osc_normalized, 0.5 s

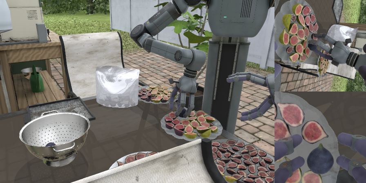R 420 -238 45, 11 -21 -97, -88 -47 0, 59, tips 22 -39 176, 22 39 176, -22 39 176, -22 -39 176. L 539 4 188, -19 -89 -43, -9 -42 90, 144, tips 22 82 176, 22 -82 176, -22 -82 176, -22 82 176. Camera 1460 -146 547, -89 -26 -37, -28 96 0

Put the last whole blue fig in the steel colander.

[-0.004, -0.003, -0.001, -0.013, -0.005, 0.000, 0.56, 0.000, 0.063, -0.006, 0.000, -0.069, -0.006, 0.000, -0.040, -0.001, 0.000, 0.061, -0.005, 0.000, 0.000, 0.000, 0.000, 0.000, 0.000, -0.90, 0.000, 0.000, 0.000, 0.000, 0.000, 0.000, 0.000, 0.000, 0.000, 0.000, 0.000, 0.000]
